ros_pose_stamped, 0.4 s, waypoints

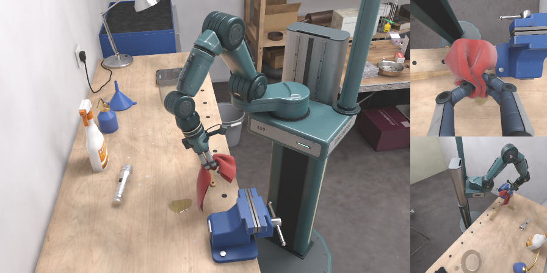R 386 -75 1048, -24 25 -94, 70 71 0, 0, tips 0 -8 119, 10 5 122, -10 6 122. Camera 1027 450 1765, -61 -52 -60, -63 78 -4
pose: {position: {x: 0.3860, y: -0.0750, z: 1.0479}, orientation: {x: -0.375, y: -0.910, z: -0.069, w: 0.161}}
gripper: {position: 0.0000}
thumb: {thumb_x: 0.0000, thumb_y: -0.0084, thumb_z: 0.1189}
index: {index_x: 0.0097, index_y: 0.0054, index_z: 0.1215}
middle: {middle_x: -0.0097, middle_y: 0.0063, middle_z: 0.1216}

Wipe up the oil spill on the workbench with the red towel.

pose: {position: {x: 0.4348, y: -0.1231, z: 0.9888}, orientation: {x: -0.382, y: -0.916, z: -0.047, w: 0.113}}
thumb: {thumb_x: 0.0000, thumb_y: 0.0135, thumb_z: 0.1057}
index: {index_x: 0.0097, index_y: -0.0145, index_z: 0.1102}
middle: {middle_x: -0.0097, middle_y: -0.0147, middle_z: 0.1096}
